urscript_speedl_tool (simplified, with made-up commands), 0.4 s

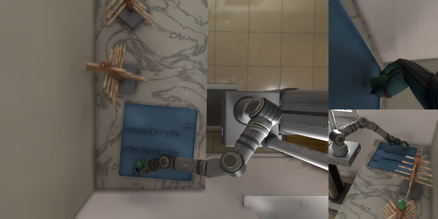R -122 1065 -351, -59 79 16, -55 -25 -80, 22, tips 15 12 105, 18 45 100, 3 48 98. Base. Camera 1106, 3 100 -3, 100 -3 0

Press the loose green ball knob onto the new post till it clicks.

speedl(in_tool([0.003, -0.015, -0.097, 0.10, 0.49, 0.37]), a=5)
rq_move(232)
set_thumb([0.000, 0.000, 0.000])
set_index([0.000, 0.000, 0.000])
set_middle([0.000, 0.000, 0.000])
set_base([0.000, 0.000, 0.000])
